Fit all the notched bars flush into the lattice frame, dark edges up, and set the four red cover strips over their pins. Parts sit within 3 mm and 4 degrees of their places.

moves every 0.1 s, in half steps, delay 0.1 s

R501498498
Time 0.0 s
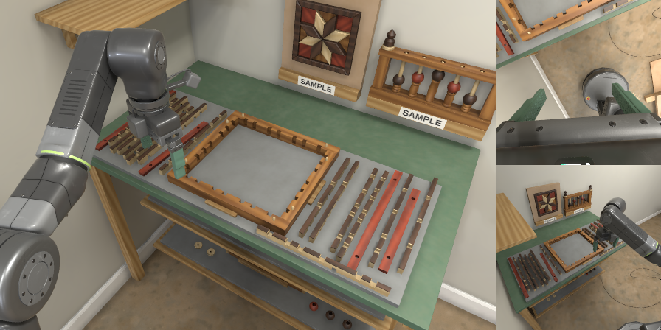C544 R457636395500600500566500425110e426603312

R499494498
R499484498e500484500
R499468496e501466498
R501454496e500458500
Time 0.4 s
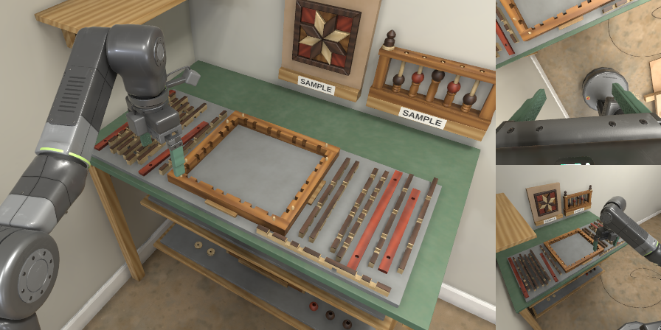C544 R457634395500600500566500425110e426602312

R501444498e501460504
R499446498e501458504
R499454498e500458500
R499458498e500458500
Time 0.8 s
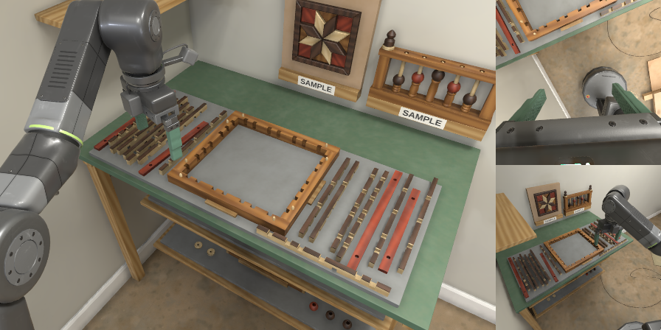C544 R457623395500600500566500425110e426593313

R501456498e500458500
R501458498e500456500
R501456496e500456500
R499458496e501456498
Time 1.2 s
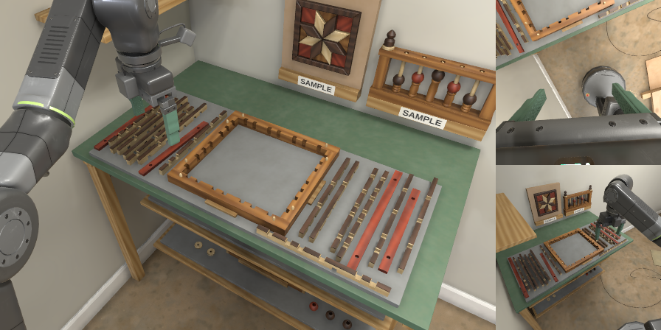C544 R457614395500600500566500425110e426584313

R499468498e499456496
R499484498e499472496
hold
hold
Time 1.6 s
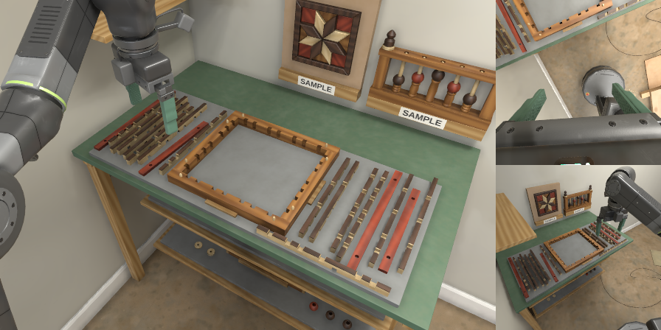C544 R457609395500600500566500425110e426576312

hold
hold
R505496489500500500460
R512496478500502500460
R529496452499504502460
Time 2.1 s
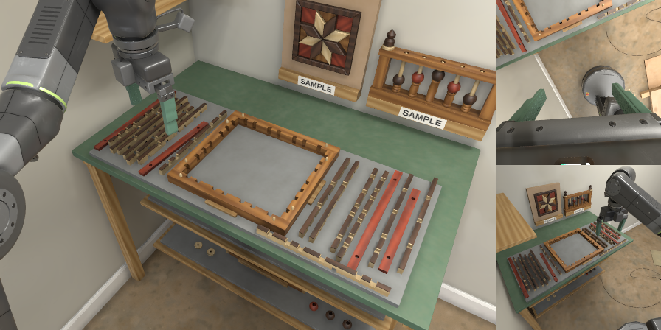C544 R457609395500600500566500425110e426576311

R544496427499504504460
R556494407497506503460
R560494400497508503460
R560496398497506503460
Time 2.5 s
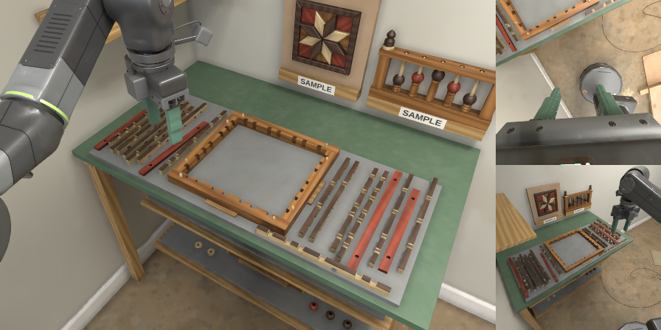C544 R465608381498600499564500423048e428571301

R560496398497506503478
R556496405498506501500
R551496416498506501500
R534496443498504501500
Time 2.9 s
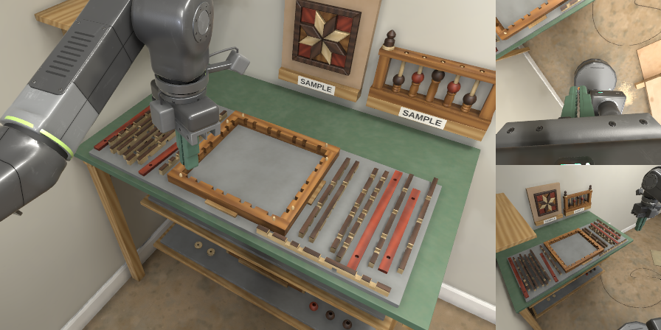C544 R478608360495600497560501420004e429567287

R519498468
hold
R501498496
hold
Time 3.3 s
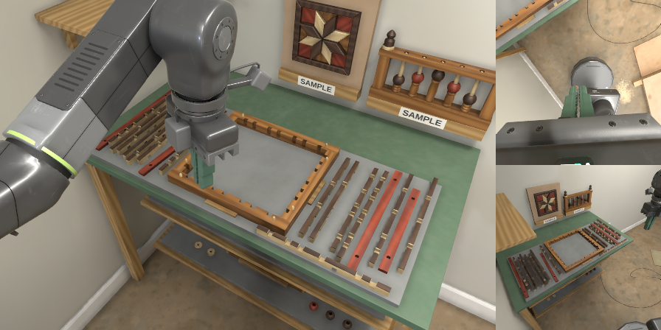C544 R483607352494600496558501419004e429566283

hold
hold
hold
R499498496
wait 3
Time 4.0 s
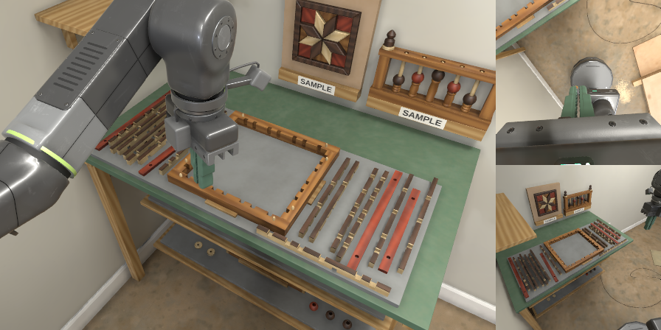C544 R483607352494600496558500419004e429566283

hold
B505502504
B514506512
B524510521
B534514528
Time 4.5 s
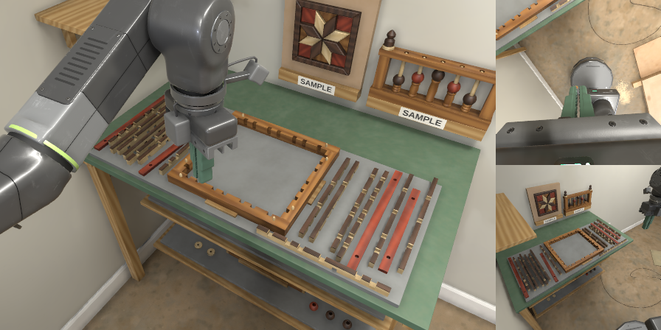C544 R483607356495600496560500420004e430566286

B542518535
B549522541
B554524546
B559526550
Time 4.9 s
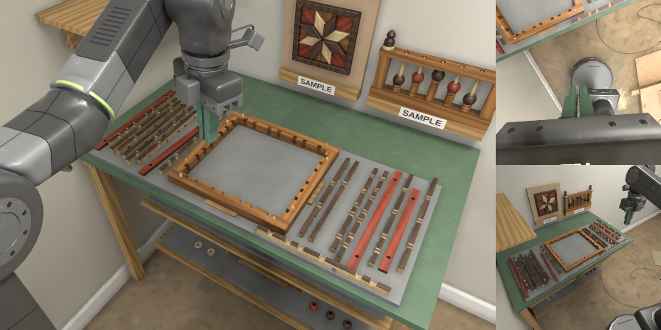C544 R483607381495600496569500427004e438566303

B561528553
B562529553
B562528552
B560527551
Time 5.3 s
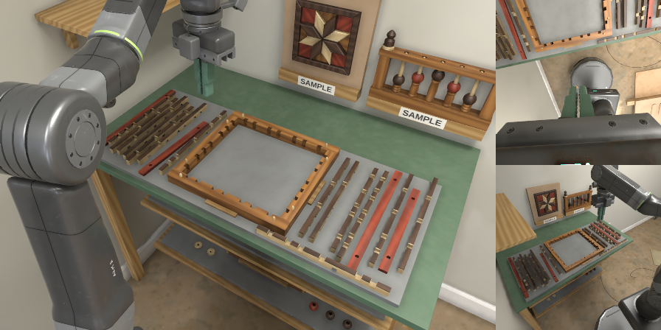C544 R478607416496600495579500439004e445566331

B556525548
B550522543
B543519537
B536516531
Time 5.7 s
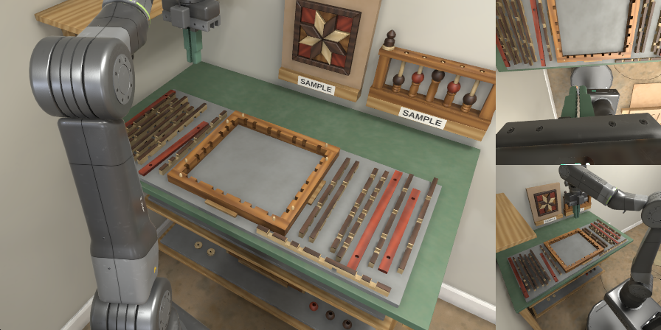C544 R470607446496600494587500450004e449566358

B527512523
B518507515
B508503507
hold
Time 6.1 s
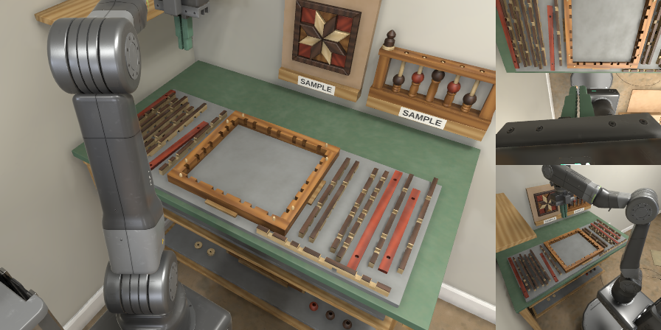C544 R464607459497600494590500456004e449566372

hold
hold
hold
hold
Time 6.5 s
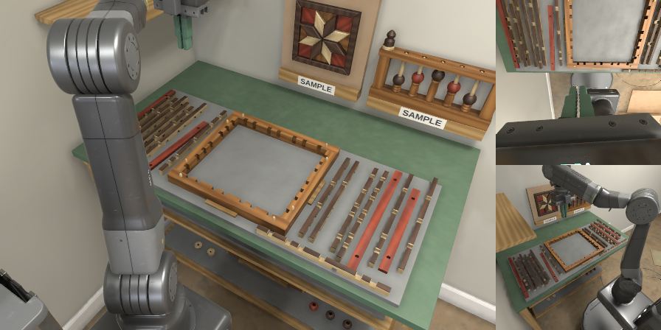C544 R464607458497600494590500456004e449566372

hold
R508498492
R521500485
R550500466
R578498448
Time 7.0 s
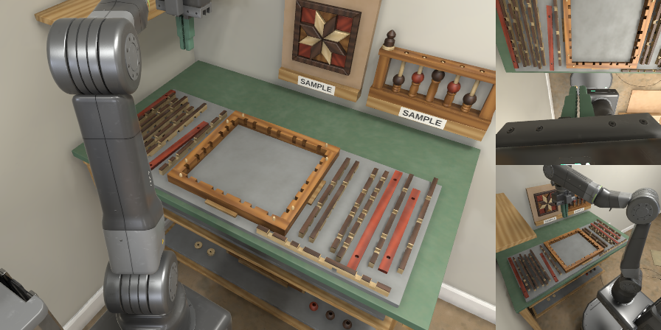C544 R466607457497600494590500456004e449566371

R598498435
R605500431
R610500430
R610500430
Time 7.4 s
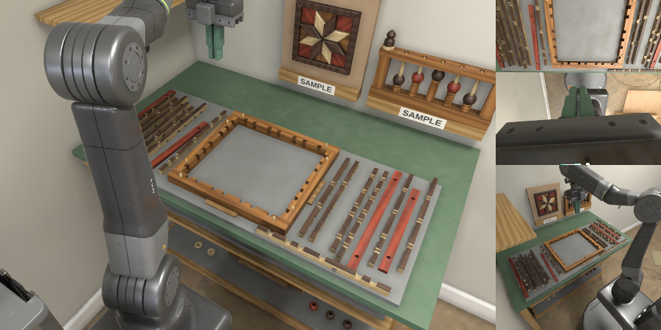C544 R485607445496600494590501456004e452564364

R602500434499502498500
R588500440
R561498458
R533498476
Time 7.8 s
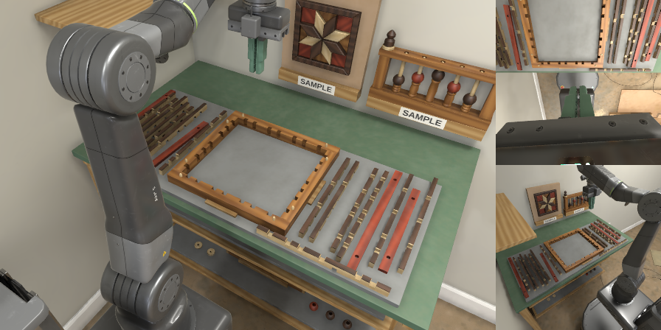C544 R506608431497600494589501455004e455564361

R513500491
hold
hold
hold
